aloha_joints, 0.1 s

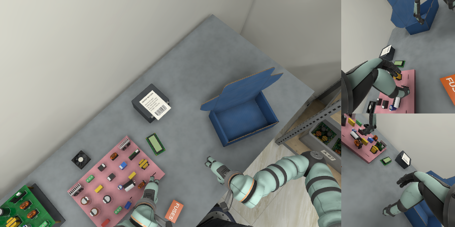R joints 38 40 -46 139 71 -133 116, 368 -107 139, 0 -1 -100, 100 9 0, 67, tips 12 -1 105, 18 79 105, 4 79 105. L joints 118 51 -135 127 30 -35 120, 418 114 137, 0 0 -100, -82 58 0, 42, tips 13 -13 104, 18 -66 105, 3 -67 105. Torso joints 292. Base. Camera 346 83 1096, 29 -16 -94, -50 -87 0
[2.067, 0.888, -2.350, 2.221, 0.524, -0.613, 2.091, 0.52, 0.013, -0.013, 0.104, 0.018, -0.066, 0.105, 0.003, -0.067, 0.105, 0.669, 0.695, -0.811, 2.428, 1.244, -2.321, 2.023, 0.83, 0.012, -0.001, 0.105, 0.018, 0.079, 0.105, 0.004, 0.079, 0.105, 0.292, 0.000, 0.000, 0.000]

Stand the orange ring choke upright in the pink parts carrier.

[2.072, 0.874, -2.347, 2.218, 0.535, -0.618, 2.095, 0.52, 0.013, -0.012, 0.104, 0.018, -0.067, 0.105, 0.003, -0.067, 0.105, 0.660, 0.707, -0.803, 2.433, 1.235, -2.302, 2.008, 0.84, 0.013, 0.000, 0.105, 0.018, 0.079, 0.105, 0.004, 0.078, 0.105, 0.292, 0.000, 0.013, 0.002]
